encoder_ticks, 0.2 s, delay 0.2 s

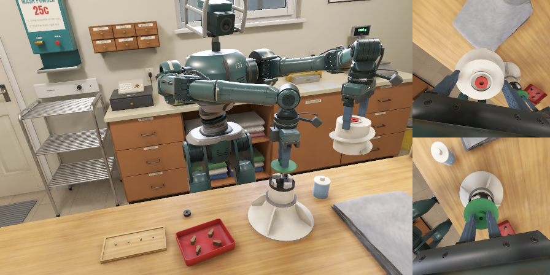R joints 100 2 -101 61 -76 86 -18, 533 20 1068, -1 -1 -100, 97 -26 -1, 23. L joints 100 35 -83 68 93 -106 -124, 562 246 1170, 0 1 -100, 37 -93 -1, 93. Torso joints 471. Base. Camera 1155 -410 1508, -87 26 -43, 32 95 -7
3181,2069,899,2737,1181,3030,1845,23,3191,2445,1107,2823,3102,847,637,93,471,0,0,2048

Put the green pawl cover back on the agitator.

3174,2069,895,2738,1176,3023,1845,18,3191,2445,1108,2823,3103,846,637,85,472,0,0,2048
